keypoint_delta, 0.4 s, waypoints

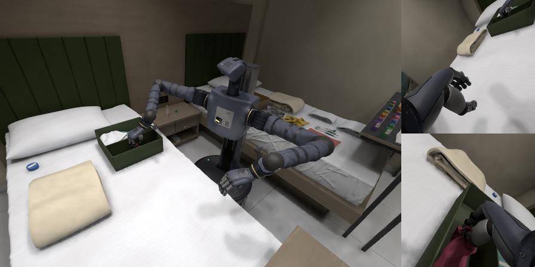R -360 774 946, -8 99 -8, -76 -11 -64, 2, tips 11 30 123, 21 45 124, 4 48 126, -12 47 121, -28 49 109. L 168 636 532, -17 98 -1, 98 17 3, 40, tips 15 -19 124, 21 -75 125, 4 -74 125, -12 -75 121, -27 -77 109. Base. Camera 1437, 4 56 83, 100 -7 0

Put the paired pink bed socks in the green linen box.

R488520487501499503507501509t508536483i498481489m501488493r500501500l500501500 L500500500495500499504501499t500500500i500499500m500499500r500500500l500500500 B501500500
